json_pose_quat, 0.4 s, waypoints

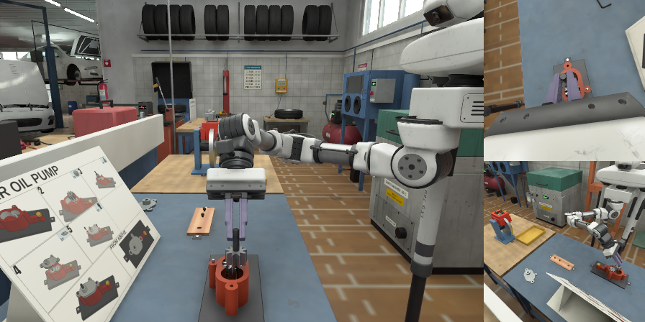R 656 238 133, -6 67 -74, 100 9 0, 11. Base. Camera 605 741 383, 8 -97 -23, -100 -8 0
{"arm": {"position": [0.656, 0.238, 0.133], "rotation": [0.268, -0.630, -0.687, -0.243], "gripper": 0.011}, "base": [0.000, 0.000, 0.000]}

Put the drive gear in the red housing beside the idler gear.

{"arm": {"position": [0.662, 0.248, 0.128], "rotation": [0.271, -0.627, -0.687, -0.250], "gripper": 0.006}}
